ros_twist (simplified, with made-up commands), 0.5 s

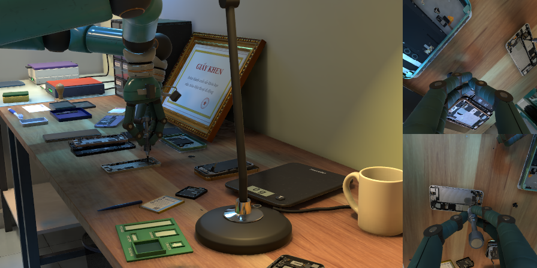R 503 -77 66, 1 0 -100, 99 17 1, 4, tips 0 -10 145, 12 10 146, -12 12 146. L 549 66 35, -28 -12 -95, -70 -65 29, 0, tips 0 6 145, 12 -4 146, -12 -3 146. Base. Camera 71 -1256 391, 43 87 -25, 90 -45 -2

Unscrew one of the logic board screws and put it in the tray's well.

right_twist: {linear: {x: -0.001, y: -0.001, z: 0.000}, angular: {x: -0.01, y: 0.00, z: 0.24}}
right_gripper: {position: 0.000}
right_thumb: {thumb_x: 0.000, thumb_y: 0.000, thumb_z: 0.000}
right_index: {index_x: 0.000, index_y: 0.000, index_z: 0.000}
right_middle: {middle_x: 0.000, middle_y: 0.000, middle_z: 0.000}
left_twist: {linear: {x: 0.000, y: 0.000, z: 0.000}, angular: {x: 0.00, y: 0.00, z: 0.00}}
left_gripper: {position: 0.000}
left_thumb: {thumb_x: 0.000, thumb_y: 0.000, thumb_z: 0.000}
left_index: {index_x: 0.000, index_y: 0.000, index_z: 0.000}
left_middle: {middle_x: 0.000, middle_y: 0.000, middle_z: 0.000}
cmd_vel: {linear: {x: 0.000, y: 0.000}, angular: {z: 0.000}}
